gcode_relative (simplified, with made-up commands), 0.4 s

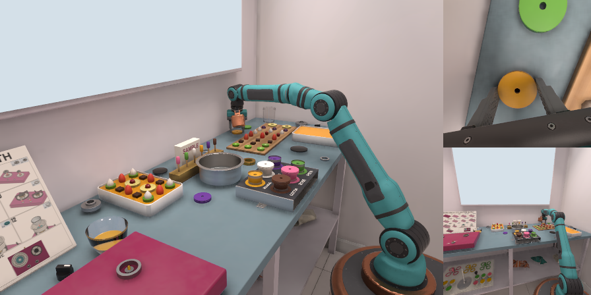R 1001 -51 17, 10 -10 -99, -71 -71 0, 60. Base. Camera -202 1181 524, 69 -64 -33, -68 -73 -2

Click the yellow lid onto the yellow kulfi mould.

G91 G1 X-37.6 Y10.8 Z50.6 A-2.2 B-2.5 C-2.1 S50.3
